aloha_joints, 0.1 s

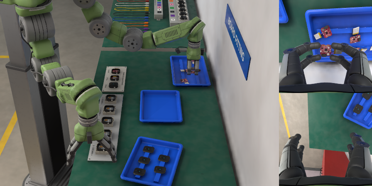R joints 40 15 73 31 105 164 37, 465 -517 989, 0 0 -100, 87 49 0, 126, tips 18 -74 147, 18 74 147, -18 74 147, -18 -74 147. L joints 17 21 32 58 122 145 33, 578 345 863, 1 1 -100, -30 95 0, 24, tips 18 20 130, 18 -19 130, -18 -19 131, -18 20 131. Torso joints 677. Base. Camera 973 -1352 1883, -31 77 -55, 93 37 0
[0.288, 0.371, 0.565, 1.018, 2.132, 2.528, 0.578, 0.19, 0.018, 0.020, 0.130, 0.018, -0.019, 0.130, -0.018, -0.019, 0.131, -0.018, 0.020, 0.131, 0.695, 0.259, 1.269, 0.533, 1.840, 2.865, 0.639, 1.00, 0.018, -0.074, 0.147, 0.018, 0.074, 0.147, -0.018, 0.074, 0.147, -0.018, -0.074, 0.147, 0.677, 0.000, 0.000, 0.000]

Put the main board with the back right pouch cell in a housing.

[0.191, 0.249, 0.657, 1.086, 2.048, 2.632, 0.594, 0.07, 0.018, 0.016, 0.128, 0.018, -0.012, 0.127, -0.018, -0.011, 0.126, -0.018, 0.011, 0.126, 0.695, 0.259, 1.269, 0.533, 1.840, 2.865, 0.639, 1.00, 0.018, -0.074, 0.147, 0.018, 0.074, 0.147, -0.018, 0.074, 0.147, -0.018, -0.074, 0.147, 0.677, 0.000, 0.000, 0.000]
